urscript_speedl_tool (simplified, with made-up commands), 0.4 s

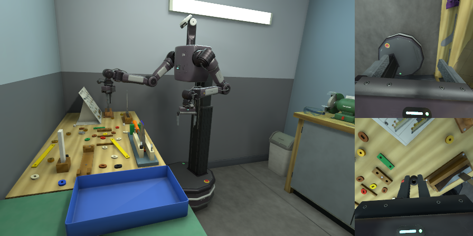R -503 293 1492, 0 100 0, 28 0 96, 16. L 83 402 1371, 0 100 0, -98 0 -19, 110. Base. Camera 1252, 1 26 97, 100 -5 0

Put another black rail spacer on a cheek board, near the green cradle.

right: speedl(in_tool([0.000, -0.001, 0.000, 0.00, 0.00, 0.00]), a=5)
right: rq_move(255)
left: speedl(in_tool([0.001, 0.000, 0.000, 0.00, 0.00, 0.00]), a=5)
left: rq_move(0)
set_base([0.008, 0.028, 0.611])
